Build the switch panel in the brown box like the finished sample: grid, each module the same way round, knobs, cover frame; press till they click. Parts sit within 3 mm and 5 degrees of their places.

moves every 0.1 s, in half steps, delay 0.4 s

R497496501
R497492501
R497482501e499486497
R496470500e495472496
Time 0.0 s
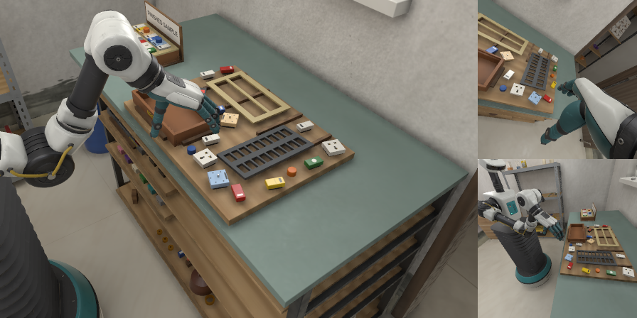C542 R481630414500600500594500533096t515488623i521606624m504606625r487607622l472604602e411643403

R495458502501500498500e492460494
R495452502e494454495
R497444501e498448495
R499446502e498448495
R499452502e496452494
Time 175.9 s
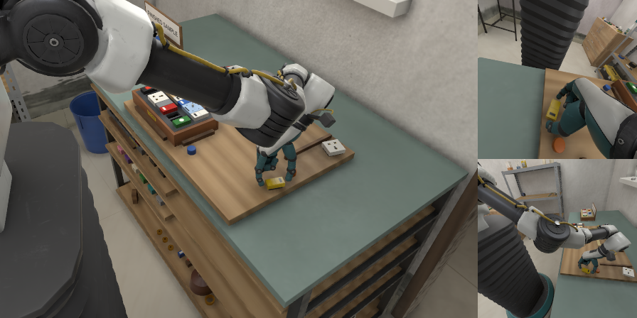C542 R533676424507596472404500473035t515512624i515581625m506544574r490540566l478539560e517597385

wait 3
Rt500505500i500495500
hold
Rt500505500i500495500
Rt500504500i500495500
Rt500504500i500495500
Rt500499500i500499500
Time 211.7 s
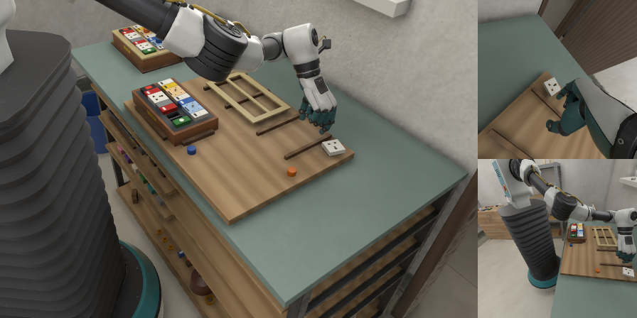C542 R562665467489599506567512427033t515514624i515580625m507544574r490541566l479539560e495591424

R521500487503530486500
R510498494501520494500
R502498496499512497500
R499502497
R496508498
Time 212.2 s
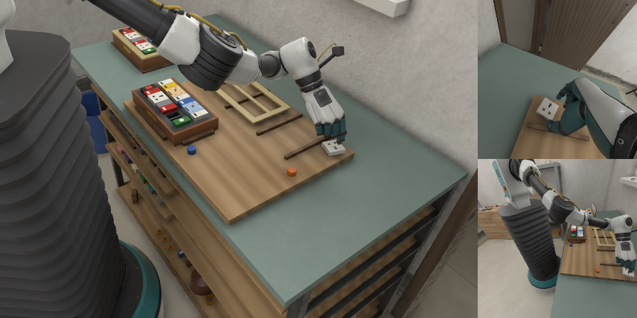C542 R572666458524596512541501409033t515514624i515580625m507544574r490541566l479539560e493595423

R496508500
R496506500
hold
hold
hold
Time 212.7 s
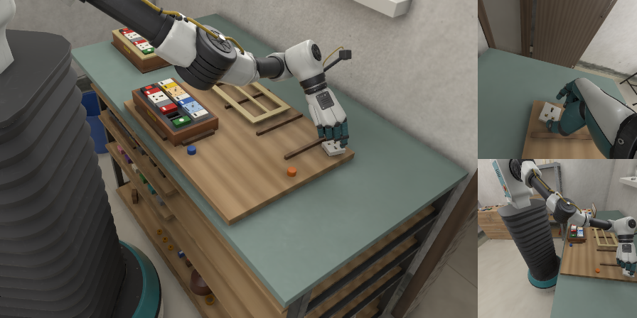C542 R574668457528596509532500405033t515514624i515580625m507544574r490541566l479539560e490599430

hold
hold
R495492497
hold
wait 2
R496508503
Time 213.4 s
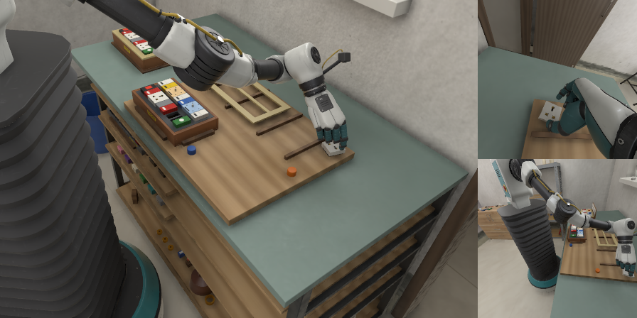C542 R574670458528596509532500405033t515514624i515580625m507544574r490541566l479539560e489600431

R496520503500502500500
R495522502
R495518502
R496512500
R496508500
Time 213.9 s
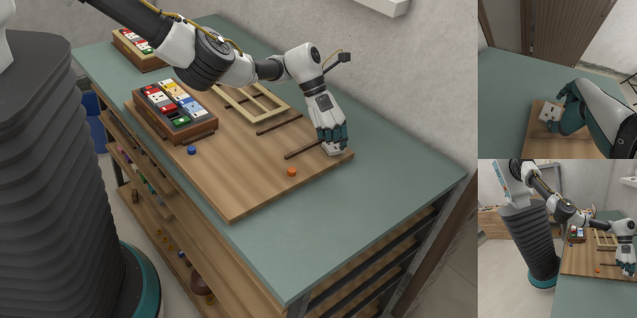C542 R574670457528596509532500405033t515514624i515580625m507544574r490541566l479539560e489600431

hold
hold
hold
Rt500505500i500495500
hold
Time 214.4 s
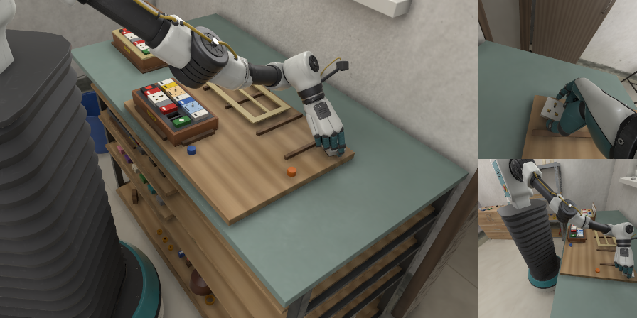C542 R574676458528596509531500405033t515514624i515580625m507544574r490541566l479539560e486603438

Rt500505500i500495500
Rt500504500i500495500
Rt500503500i500497500
Rt501510498i501489498m500500498r500500498l500500498
Rt501518496i502482496m500500497r500500497l501500497
Rt501520496i502481496m500500497
R496490500t501521496i502480496m500500497r500500497l501501497
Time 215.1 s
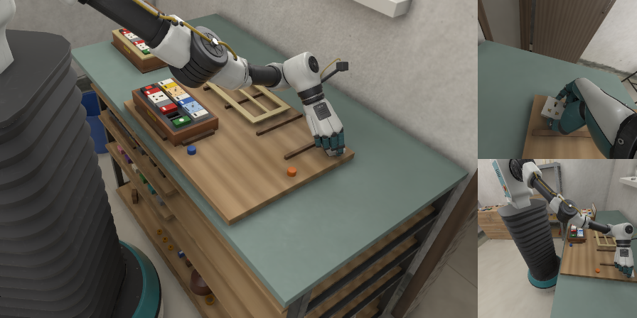C542 R574676458528596509531500405026t515518624i515575625m507544574r490541566l479539560e486603438

R496480500m500500497r500500497
R496462498m500500497l500500498
R496442498i503479495m500500497r500501497l500500498
R492428507497490501500
R486424522490472501500m500500497r500501497l500501498
R470434543481456501500
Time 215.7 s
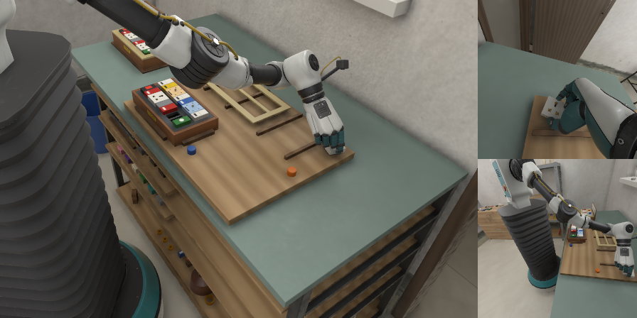C542 R574674458528596509531500405024t515520624i514574625m507544569r490541561l479540555e487603437

R448454565474444502500m500500497r500501498l500501498
R425474573473438499500
R406488567477440496500
R389496555480442496500
R384498545484442496500
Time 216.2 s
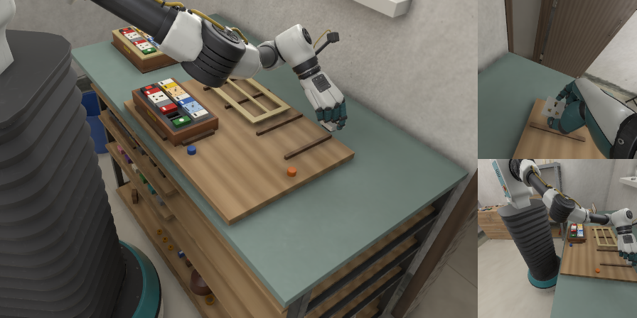C542 R570658464526596506553491416024t515520624i515574625m507544565r490542557l478541553e494592422

R378500535488444498500
R373500528490444497500
R372498521494446499500
R370500515496448503500
R369500510499448506500
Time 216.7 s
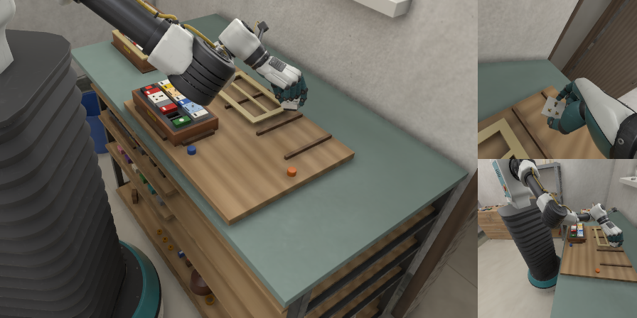C542 R543655480528596501588475460024t515520624i515574625m507544563r490542556l478541551e490597413

R370500504501448510500
R369500496502450513500
R370500492501450514500
R375500486501452514500
R384502475502454513500
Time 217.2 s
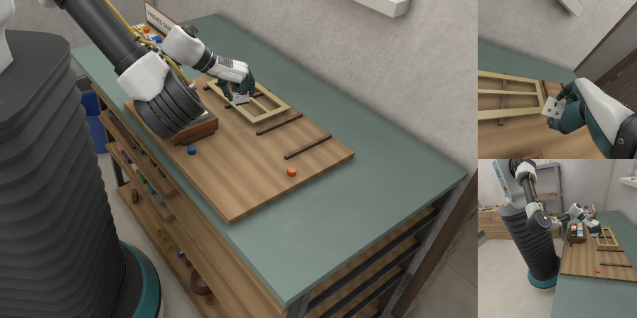C542 R508655484524597510597475507024t515520624i515574625m507544563r490542556l478541551e477605399

R403504474502460508500
R428506485502470505500
R454510497501480503500
R473512503499488502500
R486514504499494502500
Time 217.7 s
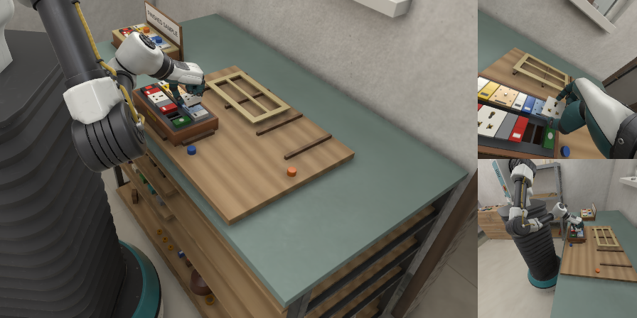C542 R475655479507598518587485548024t515520624i515574625m507544563r490542556l478541551e455609380

R494514503
R497512501
R499510502
R497506501
R496502503
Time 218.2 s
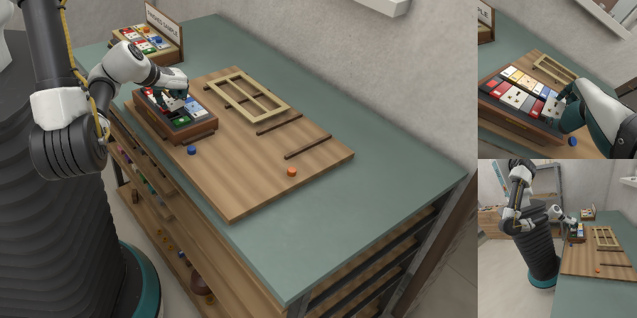C542 R467659478503598519580486559024t515520624i515574625m507544563r490542556l478541551e440610374

hold
R498500504
hold
hold
hold
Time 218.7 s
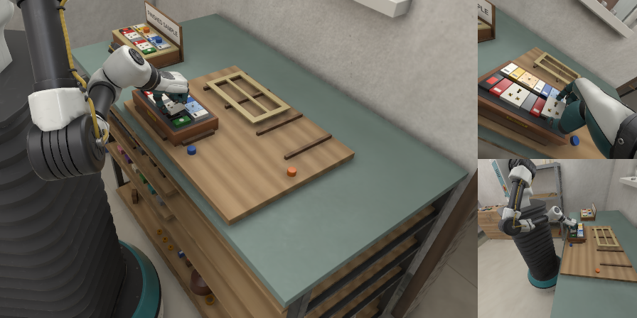C542 R467661478503598519580486559024t515520624i515574625m507544563r490542556l478541551e439610374

hold
hold
R500500504
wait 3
R496498498501500498500
R497498496
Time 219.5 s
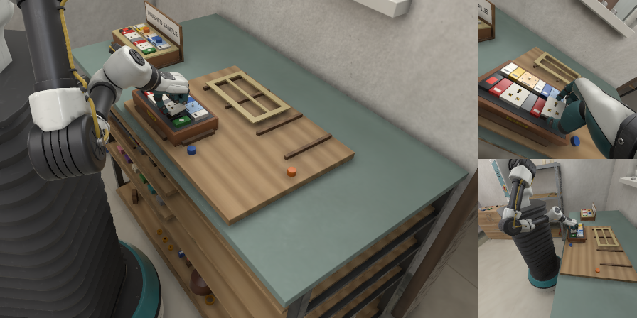C542 R467661478503598519580486559024t515520624i515574625m507544563r490542556l478541551e439611375

R496500498501500498500
R497502501
R497506501
R499508502
R498504504
R497500505
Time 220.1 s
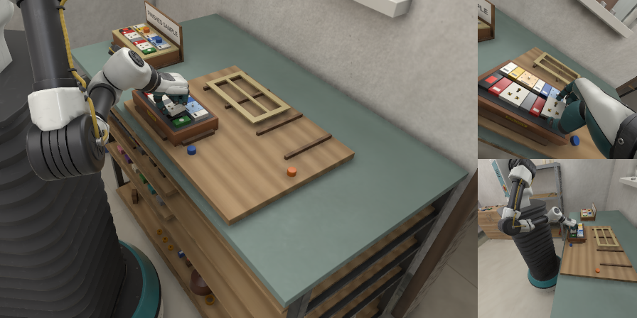C542 R467662478504598520579485559024t515520624i515574625m507544563r490542556l478541551e439610374

R495498504502500501500
R496500503504500502500
R497504501509500505500
R500508500511500509500
R500508500510500508500
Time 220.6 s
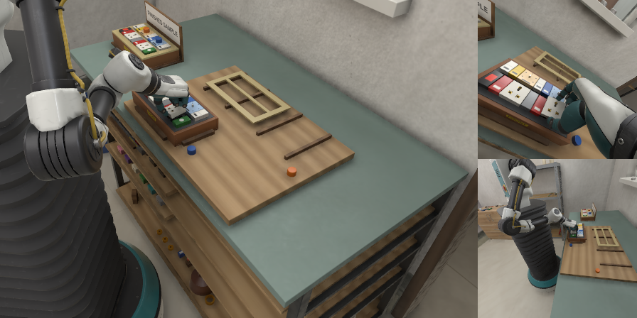C542 R467663478504598520579485559024t515520624i515574625m507544563r490542556l478541551e438611374

R498508499506500506500
R497506501507500504500
R497504501507500504500
R497500501
R497500501501500503500
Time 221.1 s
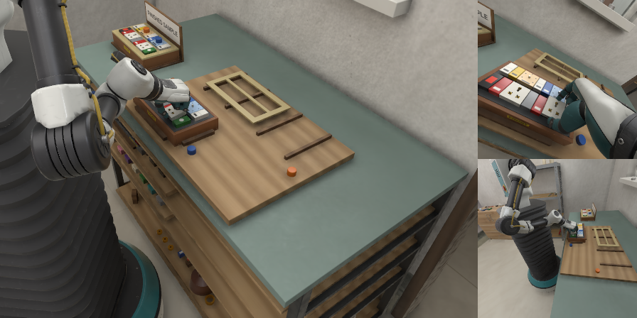C542 R467665477499596527580484557024t514520624i514574625m507544563r490542556l478541551e443607372

hold
hold
Rt501515497i503484497m500501500r500501499
Rt500505499i501495499r500501500
Rt500499500i500501500m500499500r500499500
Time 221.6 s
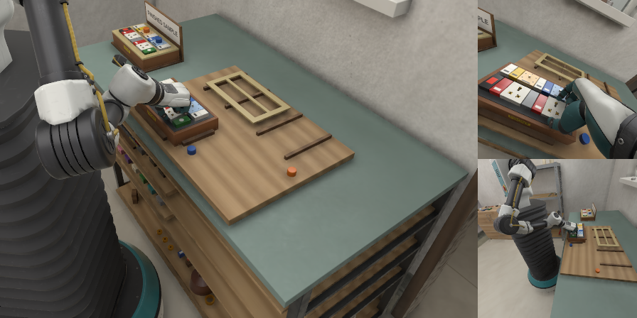C542 R467666477496595531581485557024t514520624i514574625m507544563r490542556l478541551e445605371

Rt500497500i499503500m500499500r500499500
Rt500496500i499504500
Ri500503500
Rt500497500m500500501r500500501l500500501
Rt501499500m500500506r500499502l500500503
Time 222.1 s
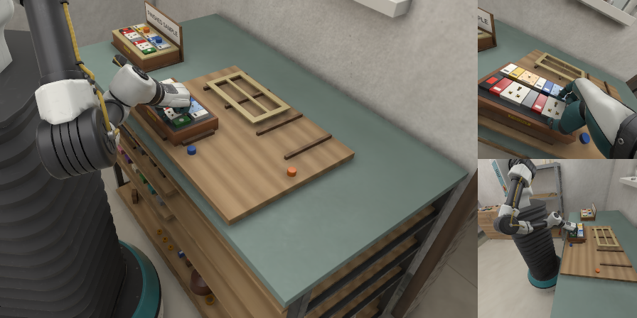C542 R467666477496595531581485557027t514518624i515576625m507544563r490542556l478541551e446605371

R499496502m500499507r500499506l500499503
R496484500497500501500m500499507l501498505
R490472497493500501500i500499500m500500505l501499504
R482476495486498504500r500500502l501499504
R478490490483498506500m500501502r500500502l500500502
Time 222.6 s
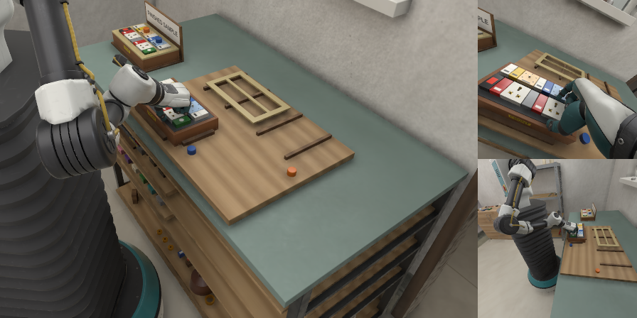C542 R467666477496595531581485557032t514515624i515579625m507543567r490541558l478541553e446605371

R476496489480498507500l500500502
R476500489481498505500r500500502
R484508496487500502500
R494516499495500502500r500500502
R497518501
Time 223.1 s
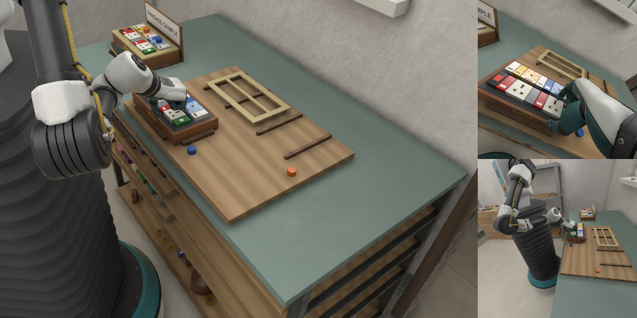C542 R463662474492597521581494558031t515515624i515578625m507543573r490541564l479539559e444605370

R497518501
R497518501i501501500
R498518499
R498516499i501501501
hold
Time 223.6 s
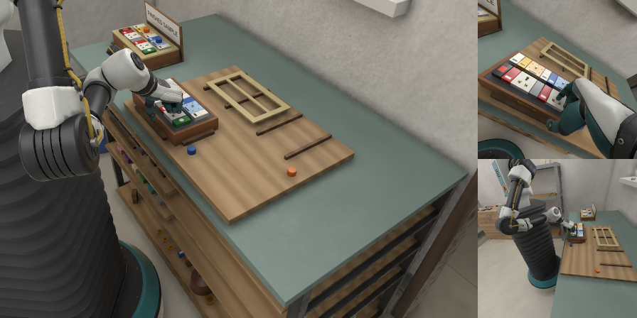C542 R461665473491598515580499559031t515515624i514578625m507544574r490541566l479539560e438608372

R498510499t500505500i501496501
R503490495496506503500
R512470486496512498500t500505500i500495500
R531462469493526496500t500504500i500495500
R547472448489542496500t500504500i500496500
R555490441487548495500t500501500i500499500
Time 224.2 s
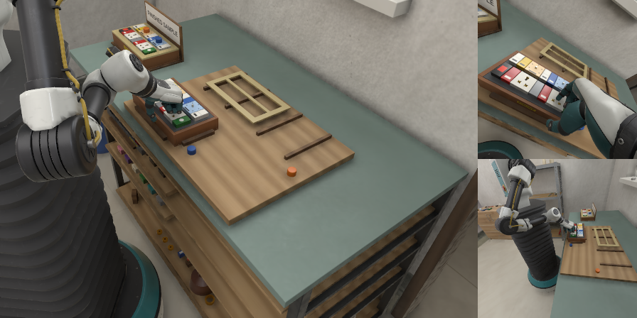C542 R461665473492599515581498559030t515516624i515577625m507544574r490541566l479539560e437609372

R555502441484548496500t500505499i500495499r500500499l500500499
R548520451485546498500t500502500i500499500r500499500l501500500
R536534463487542499500t500506499i500493499r500500499l500500499
R521536479492526498500t500499500i500501500r499500500l500500501
R506530494
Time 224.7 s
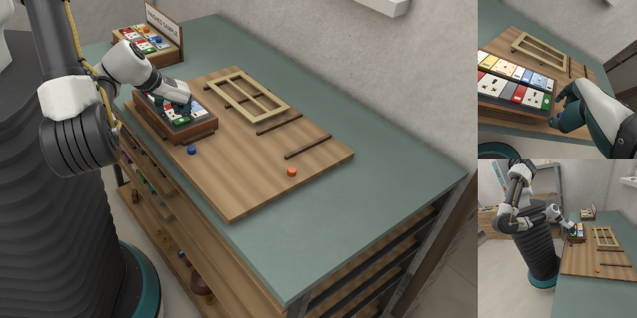C542 R471659462498600509594499535020t515522624i515571625m507544574r490541566l479539560e450601370

R498522499498502499500t500498501
R499518502
R498512504
R498506504
R499502502
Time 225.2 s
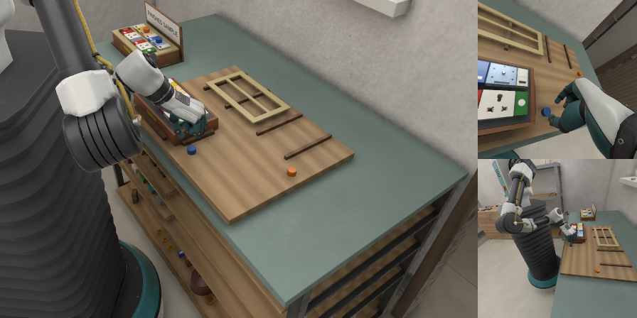C542 R480667453500600501600500507016t515525624i515568625m507544574r490540566l479539560e455602372

hold
hold
hold
R498510504
R499522502
